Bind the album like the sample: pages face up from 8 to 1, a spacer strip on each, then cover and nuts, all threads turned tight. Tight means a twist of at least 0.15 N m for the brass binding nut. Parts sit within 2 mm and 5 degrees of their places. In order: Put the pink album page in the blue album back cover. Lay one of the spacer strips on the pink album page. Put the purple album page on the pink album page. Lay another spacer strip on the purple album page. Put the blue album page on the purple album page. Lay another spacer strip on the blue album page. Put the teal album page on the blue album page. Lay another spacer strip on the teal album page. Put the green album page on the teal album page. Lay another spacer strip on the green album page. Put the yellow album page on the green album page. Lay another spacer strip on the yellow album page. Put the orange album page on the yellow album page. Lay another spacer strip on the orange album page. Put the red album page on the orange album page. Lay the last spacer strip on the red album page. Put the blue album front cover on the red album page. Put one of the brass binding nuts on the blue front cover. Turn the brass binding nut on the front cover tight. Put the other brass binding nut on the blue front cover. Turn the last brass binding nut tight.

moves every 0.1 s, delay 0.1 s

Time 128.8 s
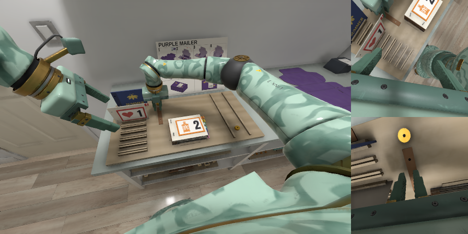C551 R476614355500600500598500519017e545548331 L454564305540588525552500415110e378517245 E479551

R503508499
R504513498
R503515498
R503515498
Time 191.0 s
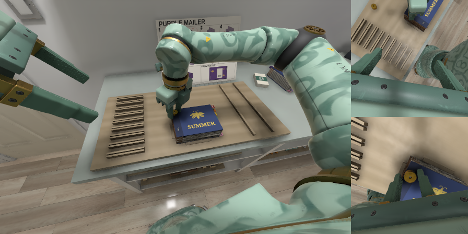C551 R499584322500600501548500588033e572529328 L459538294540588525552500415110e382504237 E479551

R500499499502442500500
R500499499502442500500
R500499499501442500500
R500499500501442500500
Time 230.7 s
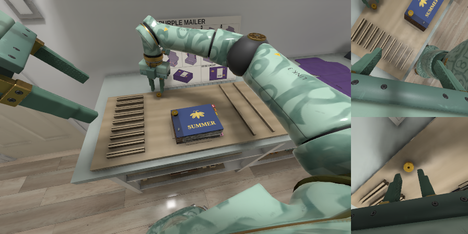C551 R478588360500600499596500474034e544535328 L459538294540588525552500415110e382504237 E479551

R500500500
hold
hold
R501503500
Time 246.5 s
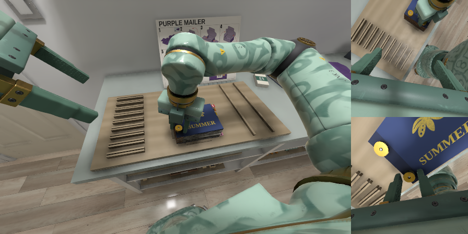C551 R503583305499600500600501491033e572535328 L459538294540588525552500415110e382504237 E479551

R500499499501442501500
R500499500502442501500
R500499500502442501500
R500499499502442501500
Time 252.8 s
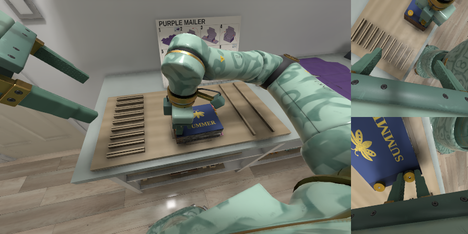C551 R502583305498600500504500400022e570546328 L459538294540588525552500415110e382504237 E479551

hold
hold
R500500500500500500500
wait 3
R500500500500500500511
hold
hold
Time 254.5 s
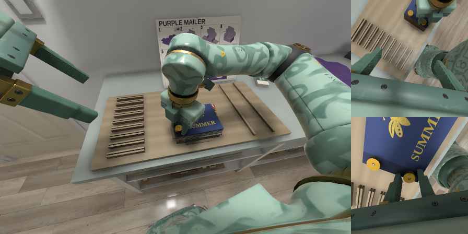C551 R503583305499600499587501450033e572538328 L459538294540588525552500415110e382504237 E479551

R500499500502442501500
R500499500502442501500
R500499499502442501500
R500499499502442501500
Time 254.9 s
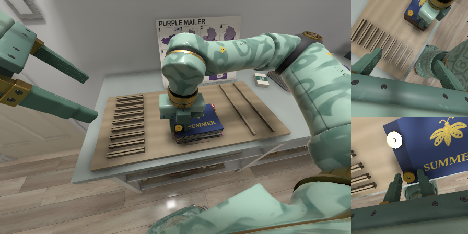C551 R503583305499600500595501531033e573533328 L459538294540588525552500415110e382504237 E479551

R500499499502442501500
R500500500502442501500
R500500499502442501500
R500499499502442501500
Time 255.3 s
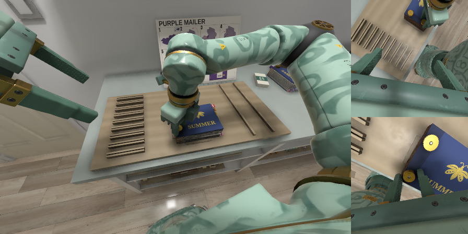C551 R503583305499600500541501591033e573528327 L459538294540588525552500415110e382504237 E479551

R500499499502442501500
R500499500502442501500
R500499500502442501500
R500500499502442500500
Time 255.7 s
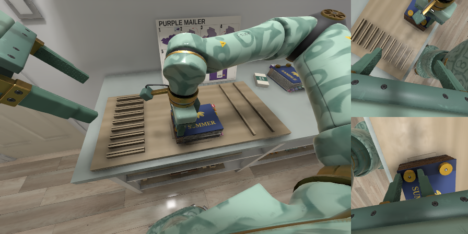C551 R503583305498600500460500591033e573524326 L459538294540588525552500415110e382504237 E479551

R500499499502442500500
R500499500502442501500
R500499500501442501500
R500500499502442501500
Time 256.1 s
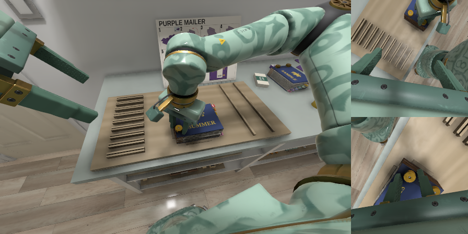C551 R503583305499600499405499531033e573520326 L459538294540588525552500415110e382504237 E479551

R500500499502442501500
R500499499502442501500
R500499500502442501500
R500500500502449500500
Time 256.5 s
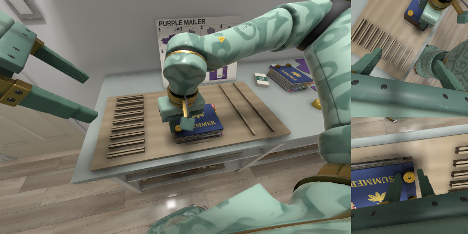C551 R503583305498600499413498450033e573517325 L459538294540588525552500415110e382504237 E479551

R500499500501470500500
R500499499500489500500
hold
hold
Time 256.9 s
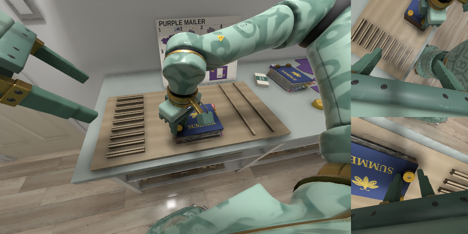C551 R503583305499600499430498429033e573516325 L459538294540588525552500415110e382504237 E479551

R501500500500501500468
hold
hold
hold
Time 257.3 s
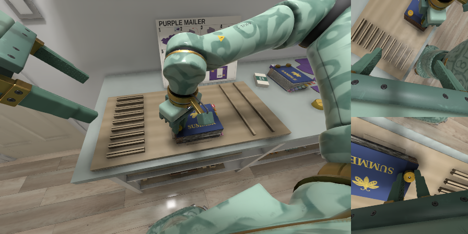C551 R503583305499600499430498429022e573516325 L459538294540588525552500415110e382504237 E479551

R500499499500507500500
R501499499499528500500e500499499
R501500499499547499500
R501500499498556499500
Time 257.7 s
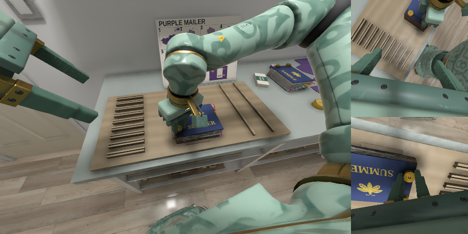C551 R503584305499600500409499458022e573516325 L459538294540588525552500415110e382504237 E479551

R501499500498558499500
R501499500497558499500
R501500500498558499500
R501499500498559499500
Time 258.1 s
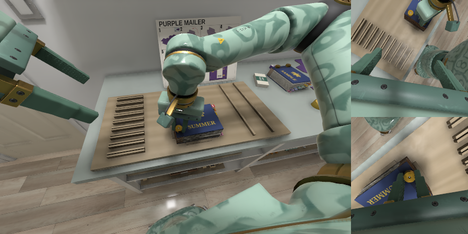C551 R503584305499600499408499539022e573520326 L459538294540588525552500415110e382504237 E479551

R501499500498559499500
R501500500498558499500
R502500500498558499500
R502500500498558499500
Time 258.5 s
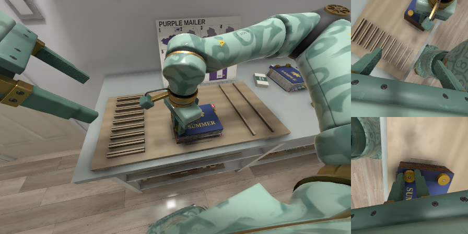C551 R503584305498600499468500595022e574524327 L459538294540588525552500415110e382504237 E479551

R502500500498558499500
R502500500498558499500
R502500500498559499500
R502500500497559498500
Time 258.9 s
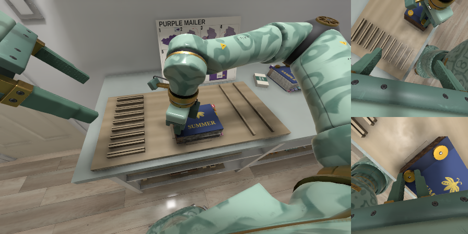C551 R503584305498600500549501587022e574528327 L459538294540588525552500415110e382504237 E479551

R502500500497558499500
R502500500498558499500
R502500500498558499500
R502500500498558499500
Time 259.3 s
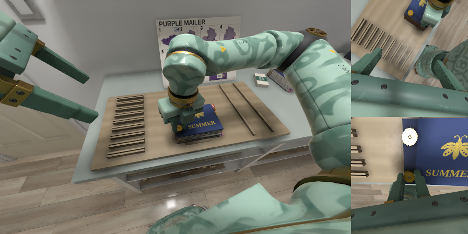C551 R503584305498600500597502522022e573533328 L459538294540588525552500415110e382504237 E479551

R502500500498558499500
R502500500498559499500
R503500500498559499500
R503500500498558499500
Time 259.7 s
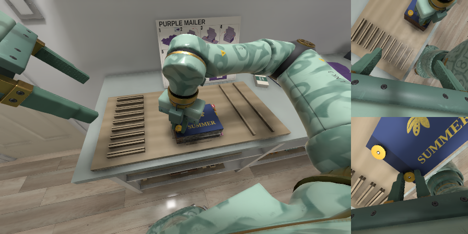C551 R503584305498600500582502442022e573539328 L459538294540588525552500415110e382504237 E479551

R503500500497558498500
R503500500497558498500
R503500500498551498500
R503500500499531499500
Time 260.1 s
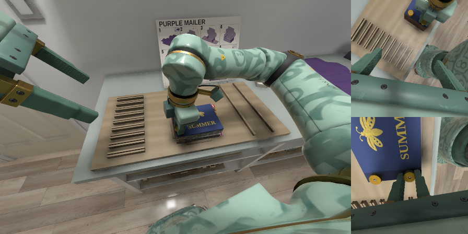C551 R503584305498600500516500401022e571545328 L459538294540588525552500415110e382504237 E479551

hold
hold
R501500500500500500500
hold
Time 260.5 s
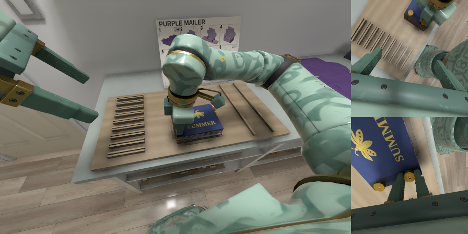C551 R503584305498600500505500400022e571546328 L459538294540588525552500415110e382504237 E479551

hold
hold
hold
R500500500500500500500
hold
hold
hold
R500500500500500500500
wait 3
R500500500500500500511
hold
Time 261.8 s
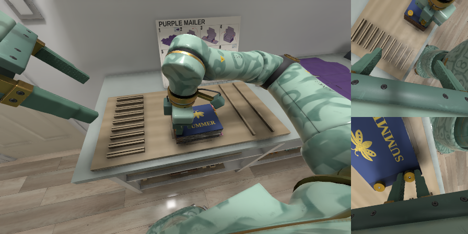C551 R502584305498600500505500400022e571546328 L459538294540588525552500415110e381504237 E479551

hold
R500499499
R501499499500494500500
R502499500501473499500
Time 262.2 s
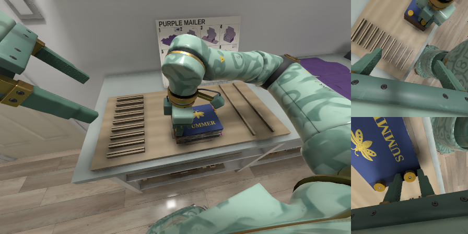C551 R502584305498600500505500400033e571546328 L459538294540588525552500415110e381504237 E479551

R502500500502453500500
R502499499502444500500
R501499499501442501500
R500499500501442501500
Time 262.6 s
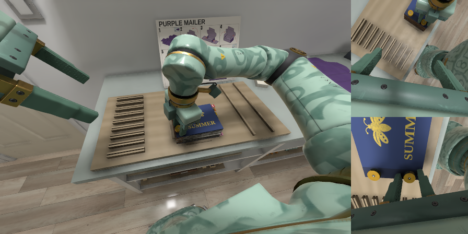C551 R503584305499600500565501424033e572540328 L459538294540588525552500415110e381504237 E479551

R500500500502442501500
R500499499502442501500
R500499499502442501500
R500499499502442501500
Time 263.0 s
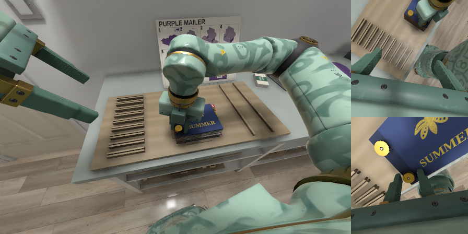C551 R503584305499600499600501498033e573534328 L459538294540588525552500415110e381504237 E479551

R500500499502442501500
R500499500502442501500
R500499500502442501500
R500500499502442501500
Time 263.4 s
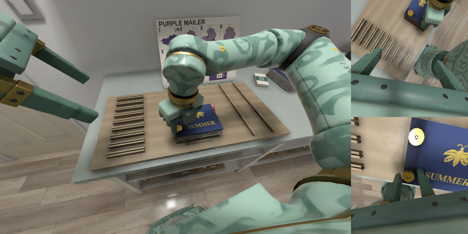C551 R503584305499600500569501573033e573529327 L459538294540588525552500415110e382504237 E479551

R500500499502442501500
R500499499502442501500
R500499499502442501500
R500499500502442501500
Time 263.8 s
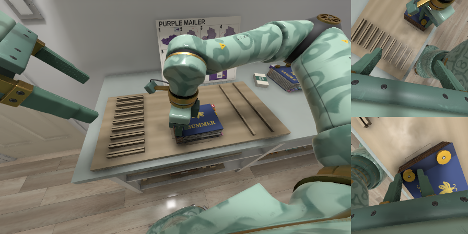C551 R503584305499600500492500600033e574525327 L459538294540588525552500415110e382504237 E479551

R500500500501442501500
R500500499502442501500
R500499499502442501500
R500499499502442501500
